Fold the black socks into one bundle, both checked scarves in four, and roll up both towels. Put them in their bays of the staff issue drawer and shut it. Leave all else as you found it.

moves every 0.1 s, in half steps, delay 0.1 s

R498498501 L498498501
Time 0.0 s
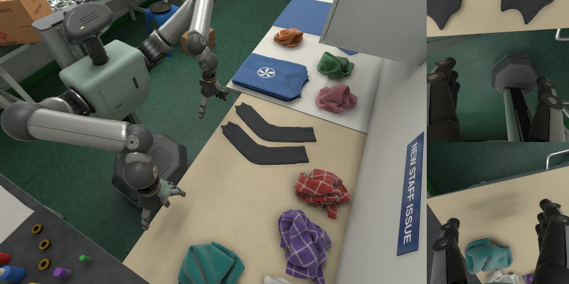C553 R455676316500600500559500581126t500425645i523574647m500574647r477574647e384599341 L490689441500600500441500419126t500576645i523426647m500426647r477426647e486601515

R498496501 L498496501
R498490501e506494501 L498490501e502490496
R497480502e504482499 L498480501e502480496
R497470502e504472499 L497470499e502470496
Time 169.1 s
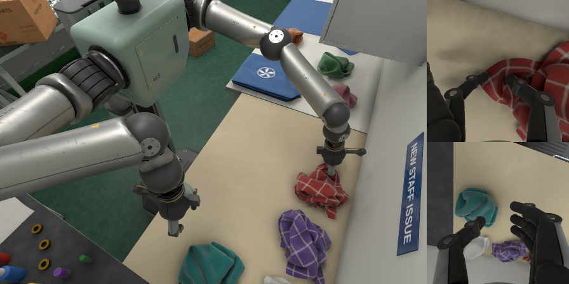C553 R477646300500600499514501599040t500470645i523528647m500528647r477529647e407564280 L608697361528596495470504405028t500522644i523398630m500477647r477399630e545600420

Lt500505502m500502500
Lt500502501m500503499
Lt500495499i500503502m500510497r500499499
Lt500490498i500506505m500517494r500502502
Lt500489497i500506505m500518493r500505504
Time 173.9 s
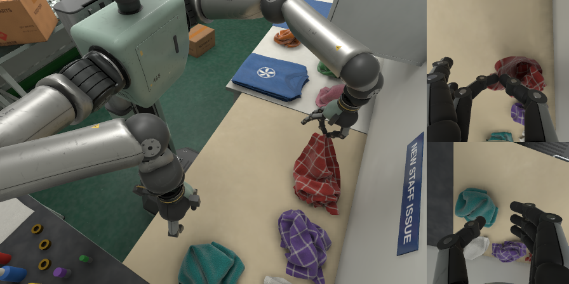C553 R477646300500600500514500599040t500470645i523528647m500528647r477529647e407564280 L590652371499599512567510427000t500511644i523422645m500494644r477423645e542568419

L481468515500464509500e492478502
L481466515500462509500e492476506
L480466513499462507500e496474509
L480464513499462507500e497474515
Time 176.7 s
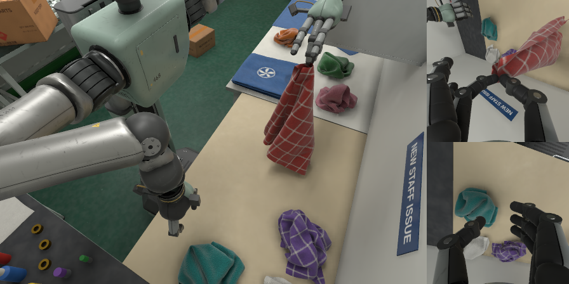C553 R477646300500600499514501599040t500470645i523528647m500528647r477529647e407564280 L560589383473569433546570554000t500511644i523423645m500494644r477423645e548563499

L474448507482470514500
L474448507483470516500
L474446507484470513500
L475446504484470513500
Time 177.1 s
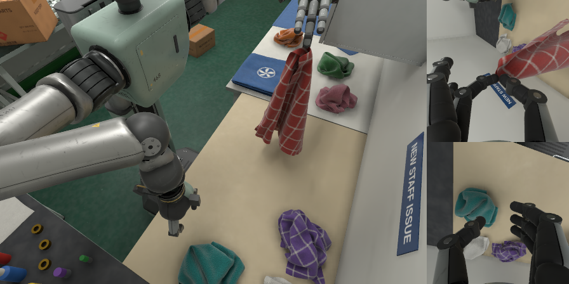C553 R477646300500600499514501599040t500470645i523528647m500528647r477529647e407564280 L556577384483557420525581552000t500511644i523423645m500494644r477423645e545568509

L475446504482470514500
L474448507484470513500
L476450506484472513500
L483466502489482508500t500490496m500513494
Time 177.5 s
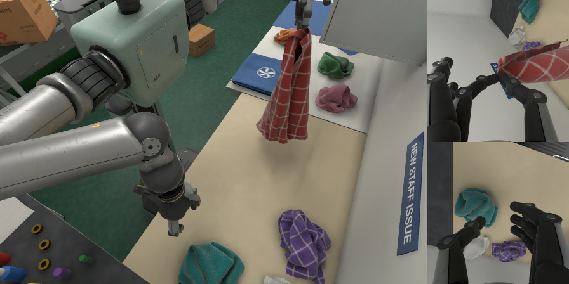C553 R477646300500600499514501599040t500470645i523528647m500528647r477529647e408564280 L551566385497546411506589546000t500511644i523423645m500494644r477423645e542570515

Lt500491496m500511495
L498498501
hold
hold
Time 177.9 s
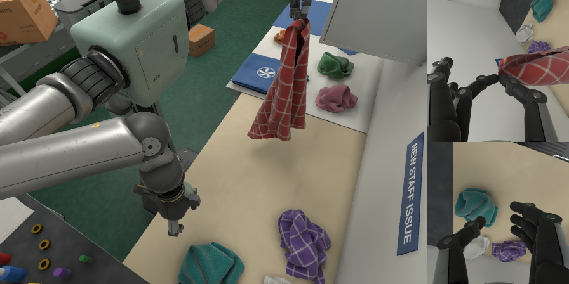C553 R477646300500600499514501599040t500470645i523528647m500528647r477529647e408564280 L549561385503542409499591542000t500511644i523423645m500494644r477423645e541570516

hold
L496500502
hold
hold
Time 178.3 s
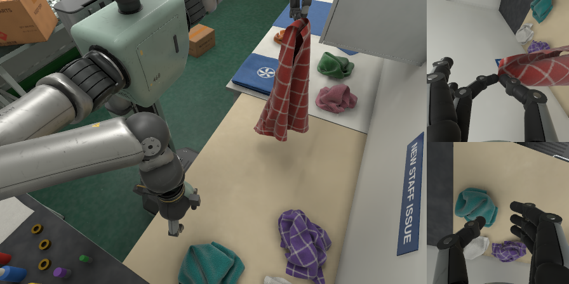C553 R477646300500600499514501599040t500470645i523528647m500528647r477529647e408564280 L549561385503542409499591542000t500511644i523423645m500494644r477423645e541570516

hold
L496498502
hold
hold
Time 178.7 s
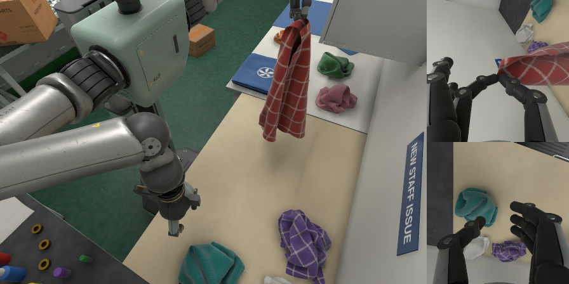C553 R477646300500600499514501599040t500470645i523528647m500528647r477529647e408564280 L549562385503542409499591542000t500511644i523423645m500494644r477423645e541570516

hold
hold
hold
hold
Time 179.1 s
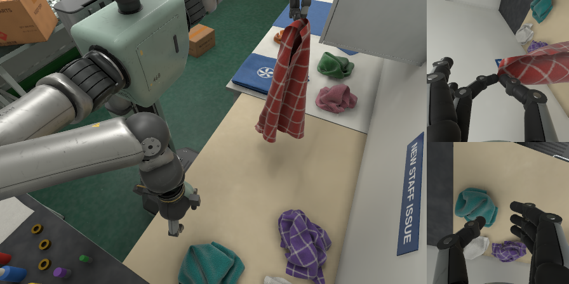C553 R477646300500600499514501599040t500470645i523528647m500528647r477529647e408564280 L549562385503542409499591542000t500511644i523423645m500494644r477423645e541570516

hold
hold
hold
hold
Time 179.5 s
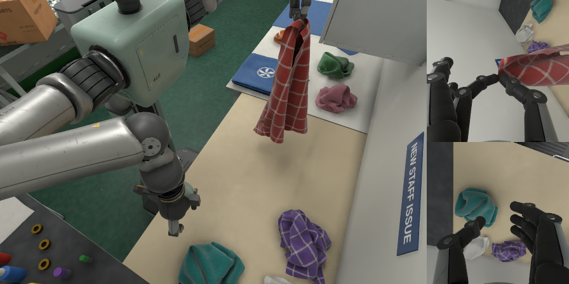C553 R477646300500600499514501599040t500470645i523528647m500528647r477529647e408564280 L549562385503542409499591542000t500511644i523423645m500494644r477423645e541570516

hold
hold
hold
hold
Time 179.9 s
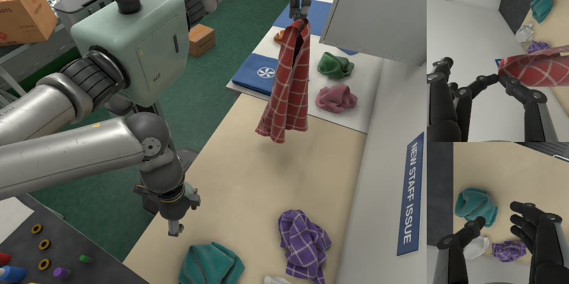C553 R477646300500600499514501599040t500470645i523528647m500528647r477529647e408564280 L549562385503542409499591542000t500511644i523423645m500494644r477423645e541570516

hold
hold
hold
hold
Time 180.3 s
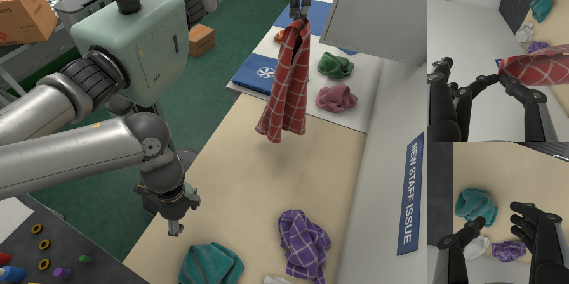C553 R477646300500600499514501599040t500470645i523528647m500528647r477529647e408564280 L549562385503542409499591542000t500511644i523423645m500494644r477423645e541570516

hold
hold
hold
hold
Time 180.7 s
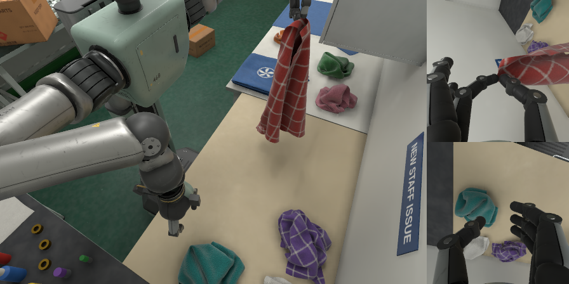C553 R477646300500600499514501599040t500470645i523528647m500528647r477529647e408564280 L549562385503542409499591542000t500511644i523423645m500494644r477423645e541570516

hold
hold
hold
hold
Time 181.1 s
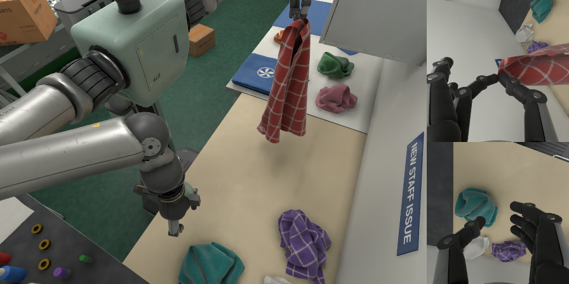C553 R477646300500600499514501599040t500470645i523528647m500528647r477529647e408564280 L549562385503542409499591542000t500511644i523423645m500494644r477423645e541570516

hold
hold
hold
hold
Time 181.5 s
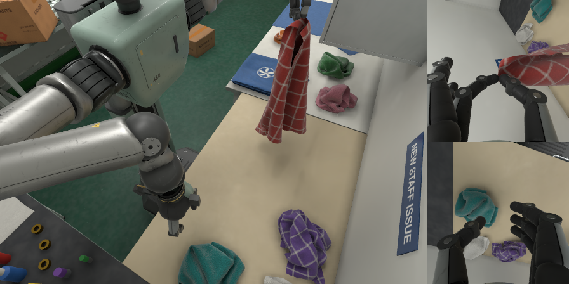C553 R477646300500600499514501599040t500470645i523528647m500528647r477529647e408564280 L549562385503542409499591542000t500511644i523423645m500494644r477423645e541570516

hold
hold
hold
hold
hold
